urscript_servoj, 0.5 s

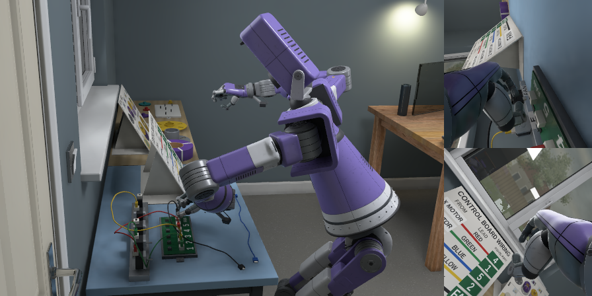R joints 90 115 -70 123 20 3 54, 468 -424 335, 71 -7 -70, 65 44 62, 14, tips 17 27 106, 17 67 108, 7 43 74, -10 40 66. L joints 102 29 -126 115 -25 -71 51, 505 29 47, 83 25 -50, -35 93 -11, 5, tips 18 -33 107, 19 -59 108, 7 -46 62, -10 -43 55. Torso joints 402. Base. Camera 0 1576 843, 20 -92 -32, -97 -22 3
servoj([1.5657, 2.0126, -1.2132, 2.1486, 0.3519, 0.0512, 0.9510]) # right
rq_move(218) # right
set_thumb([0.017, 0.027, 0.106]) # right
set_index([0.017, 0.067, 0.108]) # right
set_middle([0.007, 0.043, 0.074]) # right
set_ring([-0.010, 0.040, 0.066]) # right
servoj([1.7749, 0.5020, -2.1968, 2.0116, -0.4284, -1.2451, 0.8849]) # left
rq_move(242) # left
set_thumb([0.018, -0.033, 0.107]) # left
set_index([0.019, -0.059, 0.108]) # left
set_middle([0.007, -0.046, 0.062]) # left
set_ring([-0.010, -0.043, 0.055]) # left
set_torso([0.402])
set_base([0.000, 0.000, 0.0000])

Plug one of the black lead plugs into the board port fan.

set_thumb([0.017, 0.026, 0.107]) # right
set_index([0.017, 0.068, 0.107]) # right
set_ring([-0.010, 0.041, 0.066]) # right
servoj([1.7551, 0.4689, -2.1836, 2.0051, -0.3860, -1.3190, 0.8438]) # left
rq_move(255) # left
set_thumb([0.019, -0.042, 0.102]) # left
set_index([0.020, -0.050, 0.102]) # left
set_middle([0.007, -0.045, 0.062]) # left
set_base([0.000, 0.000, -0.0001])
